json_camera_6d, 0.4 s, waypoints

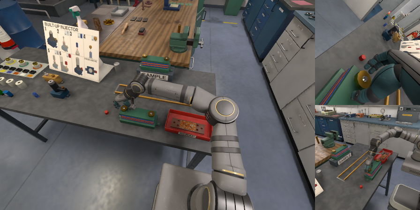R -174 16 692, 0 61 79, -96 -21 17, 50, tips 13 8 104, 18 71 105, 3 71 105. Base. Head 13 52. Camera 647, 0 -61 -79
{"arm": {"position": [-0.174, 0.016, 0.692], "rotation": [-0.272, 0.762, -0.587, -0.962, -0.215, 0.167], "gripper": 0.050, "thumb": [0.013, 0.008, 0.104], "index": [0.018, 0.071, 0.105], "middle": [0.003, 0.071, 0.105]}, "base": [0.000, 0.000, 0.000], "head": [0.230, 0.910]}

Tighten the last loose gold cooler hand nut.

{"arm": {"position": [-0.174, 0.016, 0.692], "rotation": [-0.272, 0.760, -0.590, -0.962, -0.212, 0.169], "gripper": 0.031, "thumb": [0.013, 0.020, 0.104], "index": [0.017, 0.060, 0.105], "middle": [0.003, 0.060, 0.105]}, "base": [0.000, 0.000, 0.000], "head": [0.233, 0.911]}
